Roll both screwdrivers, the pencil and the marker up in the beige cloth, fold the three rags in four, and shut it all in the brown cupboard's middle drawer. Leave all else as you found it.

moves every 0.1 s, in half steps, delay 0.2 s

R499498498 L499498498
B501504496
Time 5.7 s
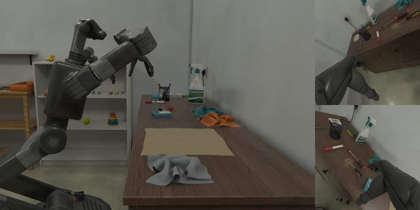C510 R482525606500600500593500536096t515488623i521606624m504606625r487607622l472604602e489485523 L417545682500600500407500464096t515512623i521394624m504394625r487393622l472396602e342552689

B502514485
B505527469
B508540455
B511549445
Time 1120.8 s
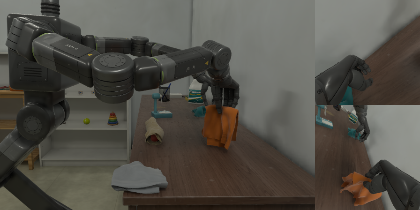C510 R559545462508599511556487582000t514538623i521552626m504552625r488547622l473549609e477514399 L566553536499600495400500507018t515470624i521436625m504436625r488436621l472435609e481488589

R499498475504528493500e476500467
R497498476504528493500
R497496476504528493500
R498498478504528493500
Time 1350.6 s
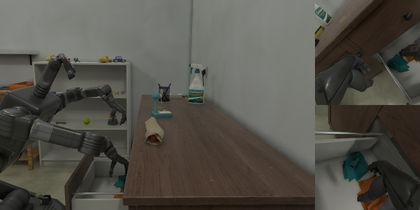C510 R452672600493600495583508555085t515497624i521597626m504597625r488598622l473596606e434596512 L443606647490599499401490498022t515472624i521434625m504434625r488434622l472433610e360567693

R504530557502484499500e459560547
R505528553502486499500e461550546
R503524545501488498500e465540543
R501516531501492498500e472528533
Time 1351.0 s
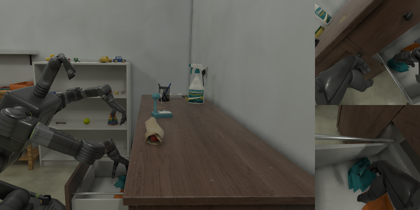C510 R453678611494600495577508564085t515497624i521597626m504597625r488598622l473596606e426607520 L443606647490599499401490498022t515472624i521434625m504434625r488434622l472433610e360567693

R500508521501494498500e479518523
hold
hold
hold
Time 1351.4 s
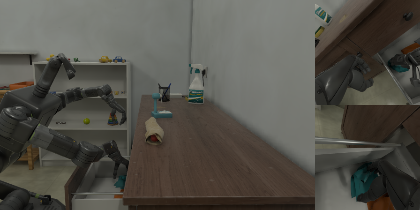C510 R453680615495600495574507566085t515497624i521597626m504597625r488598622l473596606e422611525 L443606647490599499401490498022t515472624i521434625m504434625r488434622l472433610e360567693

hold
R500500500
R500502500502500499500e490514501
R498504501505500496500e484522496
R496508499507500494500e483526492
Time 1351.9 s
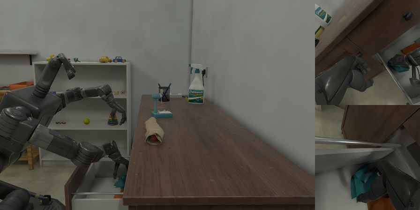C510 R453680615495600496574507566085t515497624i521597626m504597625r488598622l473596606e422612525 L443606647490599499401490498022t515472624i521434625m504434625r488434622l472433610e360567693

R496510501508498491500
R498514501507498490500
R501512502509500489500
R498510501508500491500
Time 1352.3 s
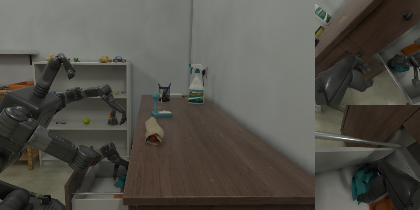C510 R453683616501600501574499567085t515497624i521597626m504597625r488598622l473596606e419616523 L443606647490599499401490498022t515472624i521434625m504434625r488434622l472433610e360567693

R498508501507500494500
R498504501
hold
hold
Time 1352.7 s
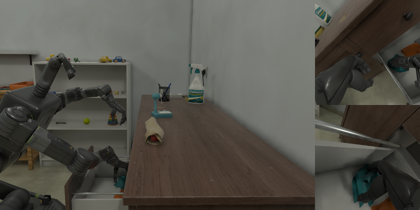C510 R453685616504600504574494567085t515497624i521597626m504597625r488598622l473596606e418619522 L443606647490599499401490498022t515472624i521434625m504434625r488434622l472433610e360567693

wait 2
R499500498
hold
R499502498501500498500
R498502499
